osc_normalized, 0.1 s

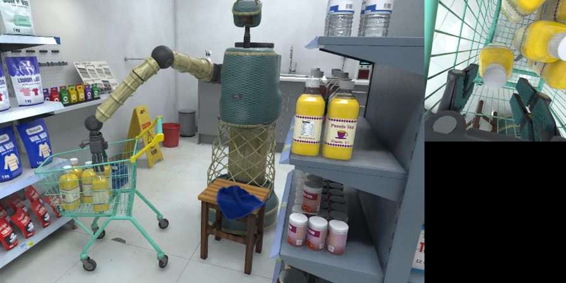R 814 -532 595, -3 6 -100, -89 -46 0, 66. Base. Camera 1953 557 1195, -89 -36 -29, -38 92 2

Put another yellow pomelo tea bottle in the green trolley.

[0.002, 0.018, 0.147, 0.014, -0.001, -0.013, -0.18, 0.000, 0.000, 0.000]
